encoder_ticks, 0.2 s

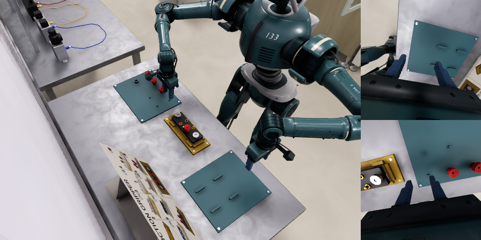R joints 76 48 -87 109 -101 86 -118, 427 -194 89, 0 0 -100, -2 -100 0, 41. L joints 107 72 -110 115 -87 85 -49, 397 333 167, 0 0 -100, 100 -2 0, 69. Torso joints 451. Base. Camera 911 584 1035, -36 -51 -78, -81 58 0
2907,2596,1062,3287,895,3026,705,41,3266,2864,797,3352,1063,3011,1489,69,451,0,0,2048

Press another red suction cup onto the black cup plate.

2891,2704,1064,3316,895,3005,629,41,3266,2863,797,3352,1062,3011,1489,69,451,0,0,2048
